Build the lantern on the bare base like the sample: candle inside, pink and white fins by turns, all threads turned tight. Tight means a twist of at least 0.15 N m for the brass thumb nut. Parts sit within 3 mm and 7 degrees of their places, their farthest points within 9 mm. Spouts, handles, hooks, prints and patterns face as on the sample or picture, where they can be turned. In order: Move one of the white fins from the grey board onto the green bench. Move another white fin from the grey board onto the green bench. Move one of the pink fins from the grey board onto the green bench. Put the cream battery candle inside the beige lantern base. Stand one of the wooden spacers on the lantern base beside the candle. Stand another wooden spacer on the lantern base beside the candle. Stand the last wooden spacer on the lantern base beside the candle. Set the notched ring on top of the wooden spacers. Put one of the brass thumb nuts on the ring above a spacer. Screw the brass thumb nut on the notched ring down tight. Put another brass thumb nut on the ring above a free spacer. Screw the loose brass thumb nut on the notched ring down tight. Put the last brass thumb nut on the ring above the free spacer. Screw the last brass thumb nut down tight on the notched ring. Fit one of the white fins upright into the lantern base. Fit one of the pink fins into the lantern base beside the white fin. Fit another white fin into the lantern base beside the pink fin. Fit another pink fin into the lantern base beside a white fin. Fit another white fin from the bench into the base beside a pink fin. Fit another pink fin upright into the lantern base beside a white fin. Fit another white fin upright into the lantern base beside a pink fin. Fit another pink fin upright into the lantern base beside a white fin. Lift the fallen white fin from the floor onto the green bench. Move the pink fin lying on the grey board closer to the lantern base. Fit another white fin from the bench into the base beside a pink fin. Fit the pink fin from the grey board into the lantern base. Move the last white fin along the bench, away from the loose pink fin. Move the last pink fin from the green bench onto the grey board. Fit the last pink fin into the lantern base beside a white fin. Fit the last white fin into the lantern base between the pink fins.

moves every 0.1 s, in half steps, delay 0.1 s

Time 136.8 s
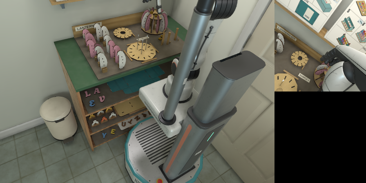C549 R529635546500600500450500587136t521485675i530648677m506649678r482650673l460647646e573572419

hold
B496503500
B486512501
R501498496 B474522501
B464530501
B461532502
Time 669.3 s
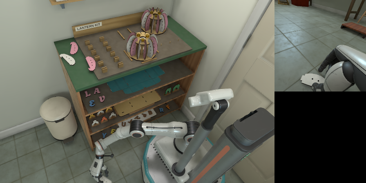C549 R459915374535591478447500415023t521535677i521597678m509562605r486557594l470555585e518781415

R498510499
R500510500
R499510502
R500510500
R500510500
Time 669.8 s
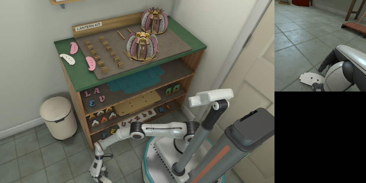C549 R458918374535591479448500415023t521535677i521597678m509562605r486557594l470555585e519786415

R500508500
R500508500
R500508500
R500506500
R500504500
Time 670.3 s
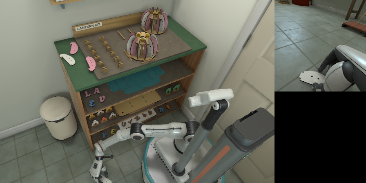C549 R458921374535591479448500415023t521535677i521597678m509562605r486557594l470555585e519789415

R500506500
R500508500
R502498501t500501500
hold
hold
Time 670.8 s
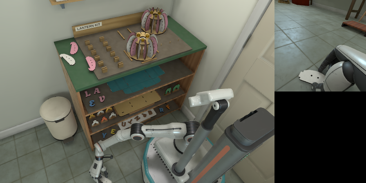C549 R458922374535591479448500415022t522536677i521597678m509562605r486557594l470555585e519789415

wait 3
Rt500504500i500497500
Rt500505500i500496500
Rt500505500i500496500
R501498498t500501500i499500500
Rt499504499i500497499m500500499r500500499l501500499
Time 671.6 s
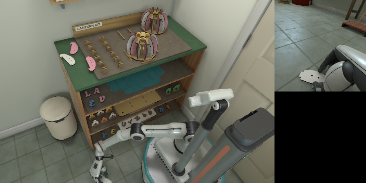C549 R458922374535591479448500415018t522539677i521595678m509562605r486557594l470555585e519789415

Rt500509498i501492498m500500496r500500496l501501497
Rt500508498i501493499m500499495l501500496
Ri501494499m500500495r500500496
Rt499504499m500500495r500500496l500500496
R502498501t500505499i501495499m500500495r500500496
R502494501t500506498i501494498m500500496r500501496l501501497
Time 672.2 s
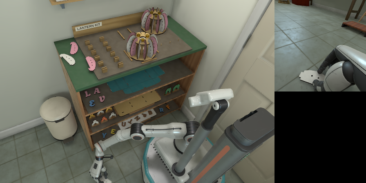C549 R458921374535591479448500415010t522545676i522589677m509562598r486557588l470556579e519789415

R500488500m500500496r500501496l501501497
R498480499t500502499i500498499m500500496r500501496l501501497
R500474500t500501500i500499500m500501497l500501497
R502472501m500502498r499502498
R500468500
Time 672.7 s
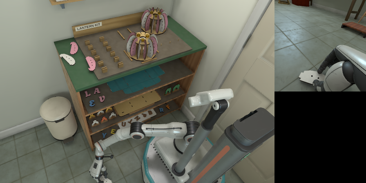C549 R459918374534591479448500415010t522544676i523589677m510562592r486558583l470558575e518783415

R500470500m500501500
R500480500r500501500l500500501
R500492500
hold
Rm500500501
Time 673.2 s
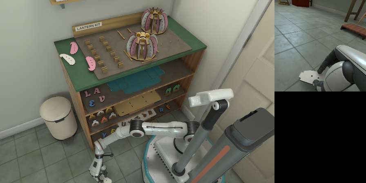C549 R458913374534591479448500415011t522544676i523589677m510563592r486560582l469558575e518779415

R500496500
R500488500e500494500
R500474500e500478500
R500458500e500462500
R502448501e500452500
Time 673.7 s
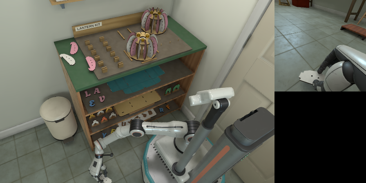C549 R458909374534591479448500415011t522544676i523589677m510563592r486560582l469558575e518774415

R500444500e500448500
R500450500e500456500
R500456500e500462500
R500454500e500460500
R502452501e500456500
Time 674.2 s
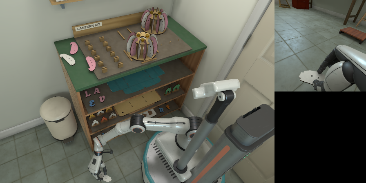C549 R458896374535591479448500415011t522544676i523589677m510563592r486560582l469558575e518761415

R502456501e500460500
R500468500e500474500
R500484500e500490500
hold
hold
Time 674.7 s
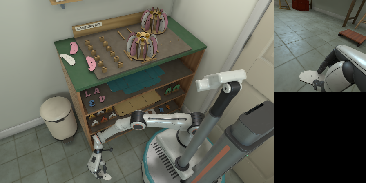C549 R458888374535591479448500415011t522544676i523589677m510563592r486560582l469558575e518754415

hold
hold
hold
R500494500e500500500
R500488500
R500482500e500486500
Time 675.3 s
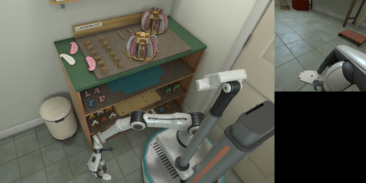C549 R458887374535591479448500415011t522544676i523589677m510563592r486560582l469558575e518753415

R502478499e500480500
R500470500e501474498
R500464500e500470500
R502458501e500464500
R502454501e500458500
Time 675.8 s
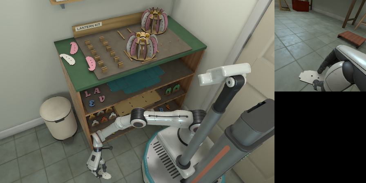C549 R458879374535591479448500415011t522544676i523589677m510563592r486560582l469558575e518745415

R500448500e500452500
R500442500e500446500
R500440500e500444500
R502448501e500454500
R500452500e500458500
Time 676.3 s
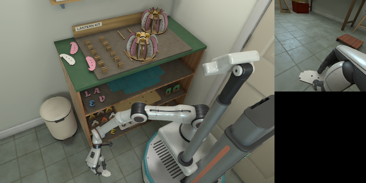C549 R458864374534591479448500415011t522544676i523589677m510563592r486560582l469558575e518730415

R502454499e500460500
R501450498e500456500
R500450500e500456500
R500452500e500458500
R502454501e500458500
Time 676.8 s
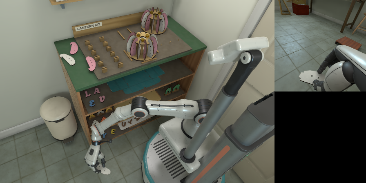C549 R458852374534591479448500415011t522544676i523589677m510563592r486560582l469558575e518718415

R502456501e500460500
R500454500e500460500
R500454500e500460500
R500456500e500462500
R502456501e500460500
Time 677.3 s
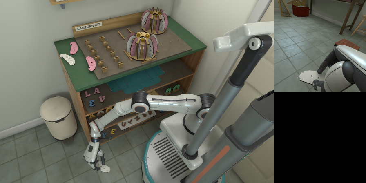C549 R458840374535591479448500415011t522544676i523589677m510563592r486560582l469558575e518706415

R502456501e500460500
R502454501e500458500
R502456499e500460500
R501452498e501458498
R500452500e500458500
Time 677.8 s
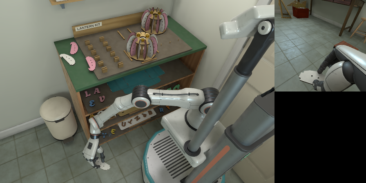C549 R458829374535591479448500415011t522544676i523589677m510563592r486560582l469558575e518694415

R500454500e500460500
R502456501e500462500
R502454501e500460500
R502454501e500458500
R502456501e500460500
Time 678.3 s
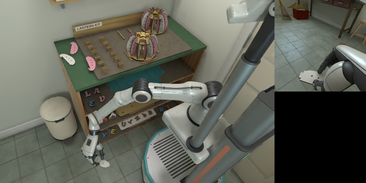C549 R458816374534591479448500415011t522544676i523589677m510563592r486560582l469558575e518682415

R502456499e501462498
R500454500e500460500
R500458500e500464500
R502462501e500466500
R502462499e500468500
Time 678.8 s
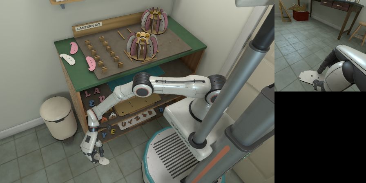C549 R458806374534591479448500415011t522544676i523589677m510563592r486560582l469558575e518672415

R502458501e500464500
R502454501e500460500
R502452501e500458500
R501454498e501460498
R501460498e501466498
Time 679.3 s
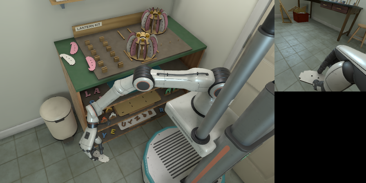C549 R458794374534591479448500415011t522544676i523589677m510563592r486560582l469558575e518660415

R502466501e500472500
R502472501e500478500
R502480501
R502486501e500490500
hold
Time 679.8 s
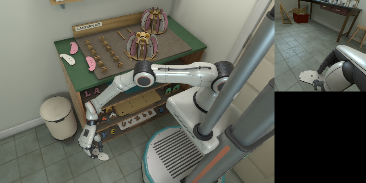C549 R458788374535591479448500415011t522544676i523589677m510563592r486560582l469558575e518654415

hold
hold
hold
R502484501503506497500
R501468502506514491500
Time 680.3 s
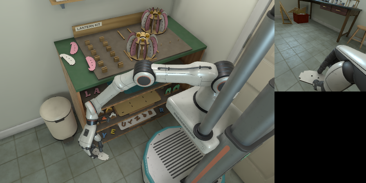C549 R459787374535591479446501416011t522544676i523589677m510563592r486560582l469558575e518652415

R498444506512526487500t500502500
R497426510518536480500t500503499i500497499m499500499r500501499l501501499
R497414512519542476500t500505499i500496499m500500498r500501498l500501498
R496410514519542474500t500506498i500495498
R496408514517544474500t500507498i500494498m500501498r499501498
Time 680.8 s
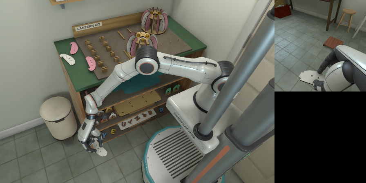C549 R458768377545587478424523439010t522545676i522589677m509563591r486560581l469559573e520629414

R496406514515546475500t500508498i501492498
R500408516509546473500l501500499
R499408518507548473500m500500499
R499410518504548476500
R502408517502548478500
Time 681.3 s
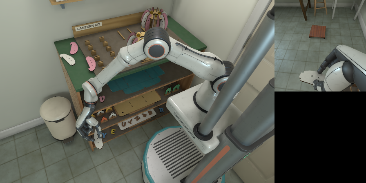C549 R457744380550578462413546480011t521545676i522589677m509564589r485561580l469559572e528607414

R503408519499550479500
R503410519498552483500
R505410520497552487500
R507412520497552489500
R506416524498554493500
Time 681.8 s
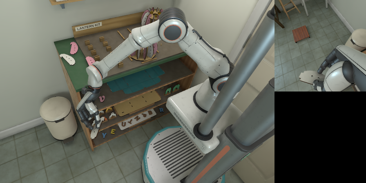C549 R457720384535571438421558521011t521545676i522589677m509564589r485561580l469559572e541588415

R503424528499554496500
R501432533501552496500
R500438539502552499500
R501444544504554499500
R498450545508554502500
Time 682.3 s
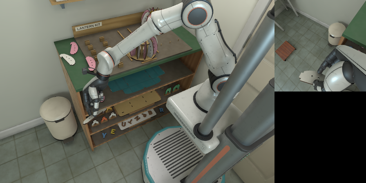C549 R455702394501571429443558557011t521545676i522589677m509564589r485561580l469559572e558574415

R496458545510550503500
R495466540510544501500
R494474540511542499500
R494478538511540499500
R492480537513540499500
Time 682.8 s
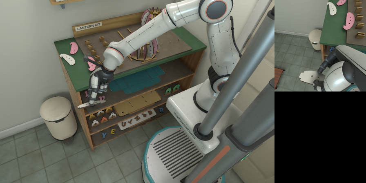C549 R452694406472576441472552581011t521545676i522589677m509564589r485561580l469559572e567568412

R492482539513542497500
R488484544516546496500
R487486550518550496500
R482488551520552495500
R480492551520552493500
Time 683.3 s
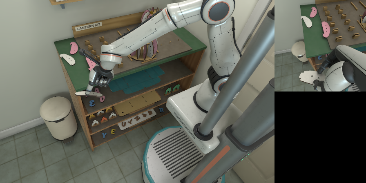C549 R448691419455583469511540591011t521545676i522589677m509564589r485561580l469559572e565569409

R480496551521554491500
R478500550521552491500
R476502552520552489500
R476506552520552487500
R474508549519550484500
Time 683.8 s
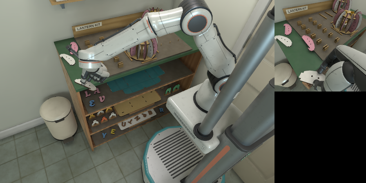C549 R442691435457590506556521580011t521545676i522589677m509564589r485561580l469559572e547582407

R475512547517548484500
R478512542516544488500
R482512537513538489500
R483514533513534491500
R486528529511528490500
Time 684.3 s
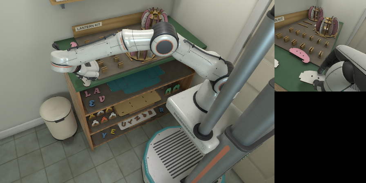C549 R437694447476592531584504554011t521545676i522589677m509564589r485561580l469559572e527608408

R487542524508522492500
R494542515505514497500
R500534506
R502518501
R502506499
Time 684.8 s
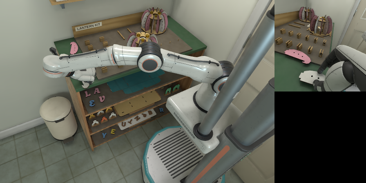C549 R436703451483591537590499544011t521545676i522589677m509564589r485561580l469559572e520626409

Rt500504499i500496499r500501499l500501500
Rt500501500i500499500r500500499
Rm500499502r500500501l501500501
Rr500499502l501499502
Rm500499503
R506498500
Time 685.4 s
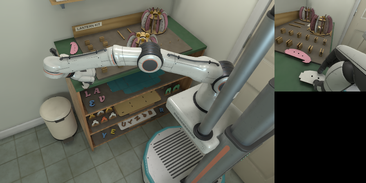C549 R435703450483591537590499544010t521545676i522590677m509563591r486560581l469559574e520626409

hold
R504496499
Rr500500501
hold
R504500501m500500501l501500501
R504504501
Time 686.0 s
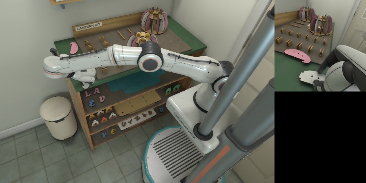C549 R436703450483591537590499544010t521545676i522590677m509563592r486560582l469559574e521625409

R501508502
R501508502
R504508501
R504508499
R502508499
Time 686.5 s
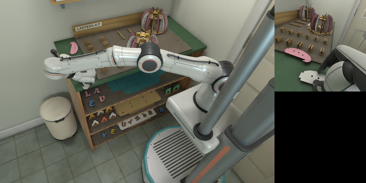C549 R436706451483591537590499544010t521545676i522590677m509563592r486560583l469559575e520627410

R502506501
R504498499
R504498501t500502499i500497499m500501499r500500499l501500499
R502498501r500500498
Rm500501498l500500499
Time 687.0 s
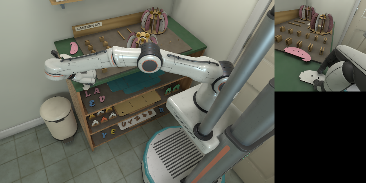C549 R436706451483591537590499544010t521545676i522590677m509563592r486560582l469559574e520627410

hold
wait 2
Rt500501500i500499500m500499502r500500501l501500501
Rt500495500i500504500m499501505r500497504l501499502
Rt500490501i500508501m499499507r500497509l501497508
Rt500489501i500509501m499499512r500498506l500498505
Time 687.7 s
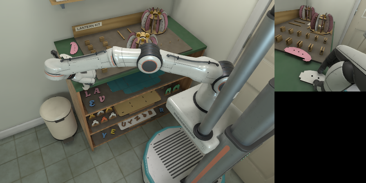C549 R436706451483591537590499544016t521541676i522594678m509564595r486558585l469557577e520627410

Rt500492501r500500504l500499504
Ri499502500m500500507r500500503l501500502
Rt500499500m500500503
Rr500500503l501500502
Rr500500503l500500503
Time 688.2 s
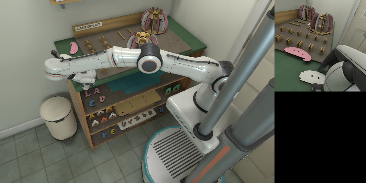C549 R436706451483591537590499544026t521534676i521600678m509562605r486557592l470556582e520627410

hold
R504496499
hold
R502492501
R502486501
R504474499
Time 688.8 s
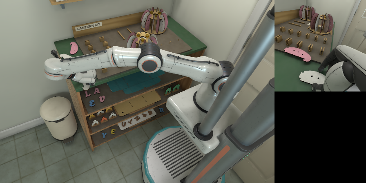C549 R435705451483591537590499544026t521534676i521600678m509561605r486557594l469556584e520627410

R504464499
R504470499
hold
R504496501
hold
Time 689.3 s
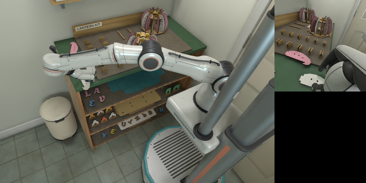C549 R436700451483591537590499544026t521534676i521600678m509561605r486557594l469556584e521624410

Ri500498500
R502496507t500501500i500497499
R504494518t500499500i500499500
R503490536500502500500t500501500i500497500
R504484555t500506499i500494499m500500498r500500498l501500498
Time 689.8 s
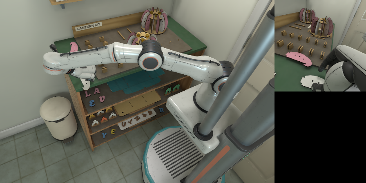C549 R436699455483591537590499544025t521534676i522598678m509561605r486557594l469556584e521624412

R504482569499504502500t501511498i501488497m500500495r500500496l501501496
R503478575501504502500t500501500i500501500m500500501r500500501l501500501
R502478577502504501500r500500502
R505482576500504500500m500500503l500500502
R511490573m500501501l500500501
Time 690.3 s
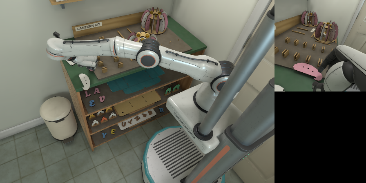C549 R436694475484592537591500540021t521537676i522597678m509561605r486557594l470556585e520631421

R518500565501502502500i499500500
R519506544
R518508526
R513504512
hold
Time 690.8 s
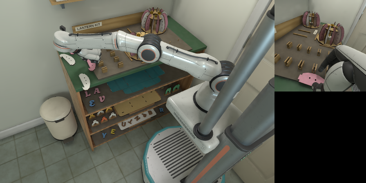C549 R439696487484591538592500540022t521536676i521597678m509562605r486557594l470556585e522626426

hold
hold
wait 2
R502502499
R504506499
R505510497
